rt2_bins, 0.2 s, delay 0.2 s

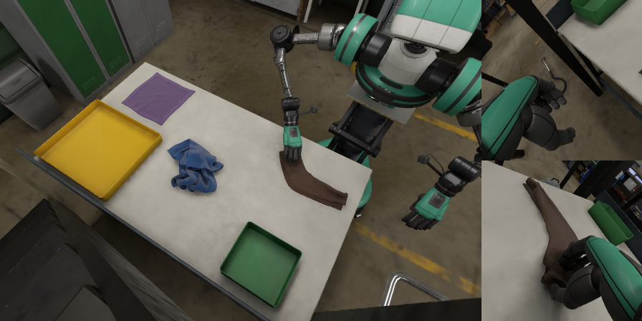R 443 -173 18, 13 12 -98, 69 70 17, 36, tips 16 26 123, 21 76 125, 4 78 124, -12 77 122, -28 79 109. L 480 295 150, -2 -1 -100, -100 0 2, 41, tips 15 -19 124, 21 -75 125, 4 -74 125, -13 -75 122, -28 -77 109. Base. Camera 1090 26 1044, -40 -30 -86, -62 79 1

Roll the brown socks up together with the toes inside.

0 130 130 126 133 125 128 210 128 130 127 128 125 127 128 126 128 128 126 128 128 126 128 128 128 128 128 128 128 148 128 128 128 128 128 128 128 128 128 128 128 128 128 128 128 128 128 128
